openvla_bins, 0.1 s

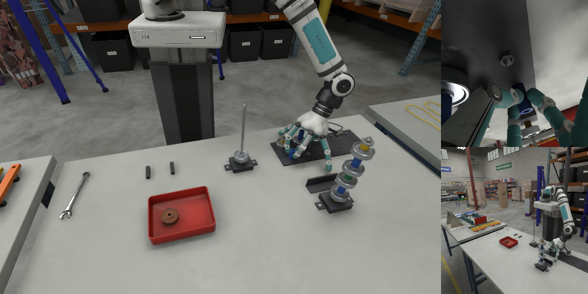R 262 18 799, -39 83 39, -74 -4 -67, 20, tips 0 5 139, 110 -36 130, 15 19 147, -15 20 147, -111 -36 129. Base. Camera 575, -1 -74 -67

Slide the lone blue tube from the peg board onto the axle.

128 128 128 128 128 128 7 128 128 128 128 128 128 128 128 128 129 128 128 128 128 128 128 128 128
